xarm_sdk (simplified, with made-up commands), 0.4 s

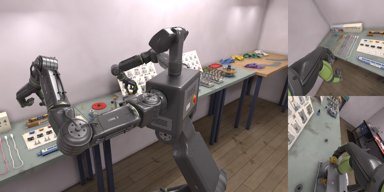R 477 -301 153, 0 -2 -100, -65 -76 1, 21, tips 10 31 123, 24 66 126, 7 68 127, -11 43 56, -22 42 51. L 458 433 376, 9 -15 -98, -86 -50 0, 23, tips 17 -20 107, 16 -73 108, 6 -44 74, -10 -40 66, -22 -39 60. Base. Camera -314 852 769, 46 -78 -42, -86 -50 -1
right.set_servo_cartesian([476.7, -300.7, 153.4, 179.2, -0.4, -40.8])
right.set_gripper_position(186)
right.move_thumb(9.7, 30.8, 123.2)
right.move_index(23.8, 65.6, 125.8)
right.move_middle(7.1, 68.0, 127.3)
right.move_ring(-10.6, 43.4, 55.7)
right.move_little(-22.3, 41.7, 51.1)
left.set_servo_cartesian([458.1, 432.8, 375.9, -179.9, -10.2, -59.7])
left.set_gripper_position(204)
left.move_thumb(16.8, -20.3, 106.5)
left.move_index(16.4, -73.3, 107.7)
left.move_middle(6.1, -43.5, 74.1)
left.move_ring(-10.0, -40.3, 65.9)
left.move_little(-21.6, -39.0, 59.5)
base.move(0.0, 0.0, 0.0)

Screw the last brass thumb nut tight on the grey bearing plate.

right.set_servo_cartesian([480.1, -297.1, 153.1, 180.1, -0.2, -41.0])
right.set_gripper_position(365)
right.move_thumb(12.7, 19.7, 124.2)
right.move_index(23.1, 75.4, 125.1)
right.move_middle(6.8, 76.5, 125.5)
right.move_ring(-10.6, 41.4, 61.7)
right.move_little(-21.3, 39.7, 56.1)
left.set_servo_cartesian([459.2, 433.3, 375.3, -179.9, -10.2, -59.7])
left.set_gripper_position(206)
left.move_thumb(16.9, -20.3, 106.5)
left.move_index(16.6, -73.7, 107.6)
left.move_middle(6.1, -43.5, 74.2)
left.move_little(-21.0, -39.1, 59.0)
